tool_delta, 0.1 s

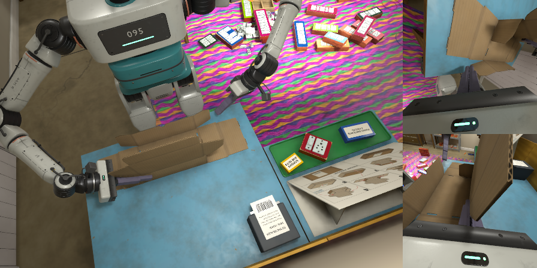R -266 862 274, 81 53 25, 29 1 -96, 3. L -8 872 535, -62 76 -18, -55 -58 -60, 1. Base. Camera 917, -8 89 45, 100 9 0

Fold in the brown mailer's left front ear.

R498500501500499500501 L465492521502498499505 B500500500
